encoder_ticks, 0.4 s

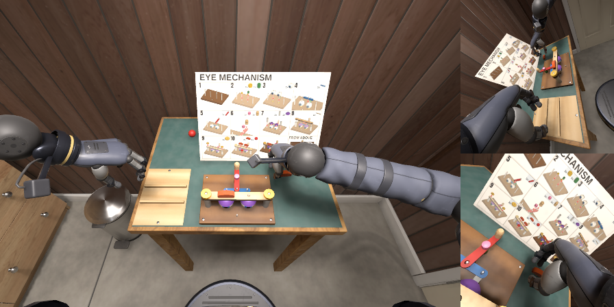R joints 55 46 -77 123 27 -81 75, 479 -138 936, 0 -1 -100, 100 3 0, 25, tips 15 27 124, 24 67 125, 6 67 125, -10 40 66, -22 40 59. L joints 75 86 -83 130 96 -49 -21, 387 252 1034, 0 -1 -100, -50 87 0, 37, tips 15 -21 125, 23 -72 125, 6 -73 126, -10 -41 66, -21 -39 59. Torso joints 769. Base. Head 0 52. Camera 125 0 1474, 61 0 -79, 0 -100 0
2670,2566,1168,3444,2356,1122,2896,25,15,27,124,24,67,125,6,67,125,-10,40,66,-22,40,59,2896,3023,1107,3526,3145,1491,1813,37,15,-21,125,23,-72,125,6,-73,126,-10,-41,66,-21,-39,59,769,0,0,2048,2049,2641

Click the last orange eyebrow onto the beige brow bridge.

2644,2638,1176,3369,2369,1275,2816,25,15,26,125,24,67,125,6,67,125,-10,41,65,-21,40,58,2896,3023,1107,3526,3146,1491,1812,37,15,-21,125,24,-73,126,6,-73,126,-11,-41,66,-21,-39,60,769,0,0,2048,2048,2639
